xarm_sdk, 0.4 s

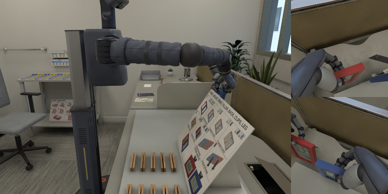R 641 -27 233, -32 44 -84, 93 -3 -36, 13, tips 13 32 124, 24 60 125, 6 61 125, -10 43 56, -22 42 51. L 698 156 200, -43 -44 -79, -89 8 45, 13, tips 14 -32 124, 23 -60 125, 6 -60 124, -10 -43 56, -22 -42 50. Base. Camera 170 -1111 541, 5 96 -29, 100 -6 -1
right.set_servo_cartesian([641.3, -27.4, 233.5, -156.6, -23.4, 78.6])
right.set_gripper_position(116)
right.move_thumb(13.4, 32.4, 123.5)
right.move_index(23.7, 60.4, 124.6)
right.move_middle(5.8, 60.6, 124.8)
right.move_ring(-10.3, 42.8, 56.1)
right.move_little(-22.0, 41.7, 51.2)
left.set_servo_cartesian([697.6, 155.7, 199.8, 150.4, -25.3, -81.6])
left.set_gripper_position(117)
left.move_thumb(14.4, -31.6, 123.6)
left.move_index(22.7, -59.8, 125.0)
left.move_middle(5.9, -59.9, 124.4)
left.move_ring(-9.9, -42.9, 55.7)
left.move_little(-21.8, -41.8, 50.4)
base.move(0.0, 0.0, 0.0)

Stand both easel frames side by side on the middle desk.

right.set_servo_cartesian([686.5, -8.6, 218.4, -151.6, -22.7, 75.7])
right.set_gripper_position(3)
right.move_thumb(17.0, 58.2, 113.5)
right.move_index(21.1, 45.6, 118.8)
right.move_middle(5.2, 44.7, 116.2)
right.move_ring(-10.5, 43.1, 56.0)
right.move_little(-21.4, 41.3, 52.0)
left.set_servo_cartesian([704.0, 159.7, 182.2, 150.2, -24.9, -81.4])
left.set_gripper_position(2)
left.move_thumb(17.8, -58.5, 113.0)
left.move_index(21.4, -44.8, 119.5)
left.move_middle(5.2, -45.4, 116.4)
left.move_ring(-10.3, -42.4, 55.9)
left.move_little(-21.4, -41.9, 50.3)
base.move(0.1, 0.0, 0.0)
